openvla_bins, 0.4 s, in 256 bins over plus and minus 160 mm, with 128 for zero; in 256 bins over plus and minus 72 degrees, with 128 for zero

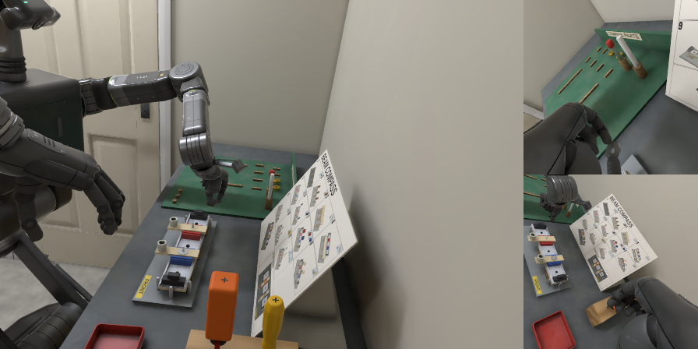R -249 64 459, -11 90 43, 84 -15 52, 64, tips 14 7 124, 21 86 126, 4 87 126, -13 87 122, -27 89 109. L -128 80 996, -11 90 43, -31 38 -87, 8, tips 18 -30 107, 18 -62 109, 7 -44 64, -10 -42 58, -22 -41 52. Base. Camera 593, 11 -90 -43

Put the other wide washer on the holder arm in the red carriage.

128 128 128 128 128 128 170 128 128 128 128 128 128 128 128 128 128 128 128 128 128 128 99 147 75 128 128 128 0 128 128 128 128 128 128 128 128 128 128 128 128 128 128 128 128 128 128
